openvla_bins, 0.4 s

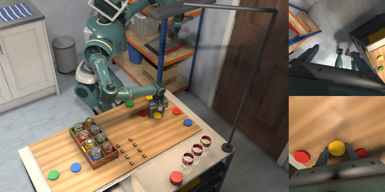R 77 115 1765, -3 75 66, -95 18 -24, 51. L 227 -427 2048, -4 74 67, -19 65 -74, 110. Base. Camera 1292, 4 -74 -67

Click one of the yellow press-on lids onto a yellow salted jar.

83 131 82 127 135 134 94 128 128 128 128 128 128 255 128 128 128
